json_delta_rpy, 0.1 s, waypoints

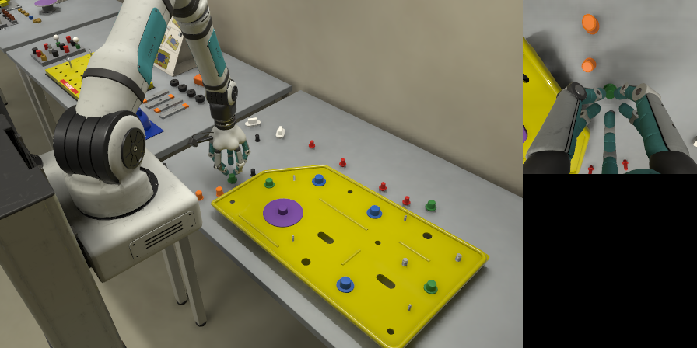R 462 278 18, 0 0 -100, 94 33 0, 31, tips 0 -24 146, 23 -7 147, 14 19 146, -14 19 146, -23 -7 147. Base. Camera -93 -666 885, 44 63 -64, 79 -61 -6

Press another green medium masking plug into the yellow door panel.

{"arm": {"position": {"x": -0.2, "y": -0.1, "z": -36.5}, "grip": 0.14, "thumb": {"thumb_x": 0.0, "thumb_y": 5.0, "thumb_z": 0.0}, "index": {"index_x": -5.0, "index_y": 2.0, "index_z": 0.0}, "middle": {"middle_x": -2.6, "middle_y": -4.1, "middle_z": 1.0}, "ring": {"ring_x": 3.4, "ring_y": -3.9, "ring_z": 0.1}, "little": {"little_x": 6.3, "little_y": 1.9, "little_z": 0.1}}}
